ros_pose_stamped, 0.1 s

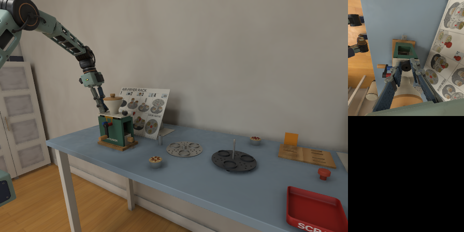R 579 69 191, 8 -24 -97, 96 28 1, 25. Base. Camera -80 -693 373, 86 45 -25, 46 -89 -2
pose: {position: {x: 0.5793, y: 0.0693, z: 0.1906}, orientation: {x: 0.593, y: 0.795, z: -0.074, w: 0.104}}
gripper: {position: 0.0250}
base: {forward: 0.0000, left: 0.0000, turn_left: 0.000}

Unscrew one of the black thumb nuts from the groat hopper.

pose: {position: {x: 0.5780, y: 0.0674, z: 0.1916}, orientation: {x: 0.391, y: 0.912, z: -0.052, w: 0.117}}
gripper: {position: 0.0202}
